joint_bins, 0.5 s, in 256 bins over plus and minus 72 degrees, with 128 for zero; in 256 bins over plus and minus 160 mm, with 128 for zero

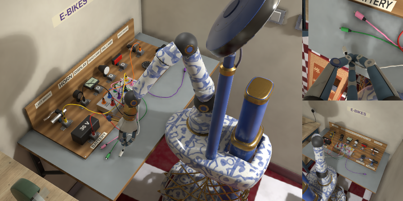R joints -17 14 33 127 4 27 144, 309 320 76, 4 29 -96, -17 -94 -29, 0, tips 0 -4 148, 2 6 148, -8 3 148. Torso joints 505. Base. Camera -342 1078 1387, 38 -58 -72, -84 -54 -1

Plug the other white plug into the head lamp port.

130 136 126 138 124 111 125 14 128 128 128 128 128 128 128 128 128 127 128 128 128
